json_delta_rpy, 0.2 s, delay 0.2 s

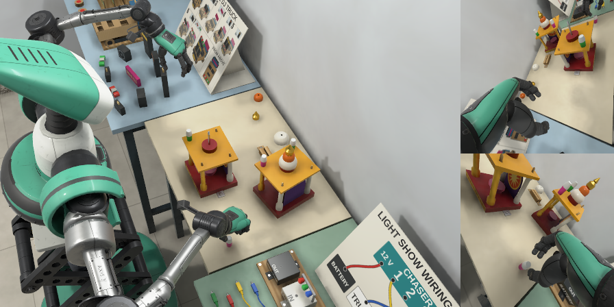R 396 -266 73, 0 -1 -100, 86 51 0, 29, tips 15 25 124, 24 69 125, 6 69 125, -10 40 66, -22 39 60. L 437 302 222, 0 0 -100, -71 71 0, 54, tips 15 -12 124, 24 -81 126, 6 -81 125, -10 -40 66, -22 -39 60. Base. Camera 126 -907 1265, 25 59 -77, 92 -39 0

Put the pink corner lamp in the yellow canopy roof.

{"right": {"position": {"x": 0.6, "y": 0.0, "z": -16.4}, "rotation": {"roll": -0.2, "pitch": 0.1, "yaw": 0.2}}}
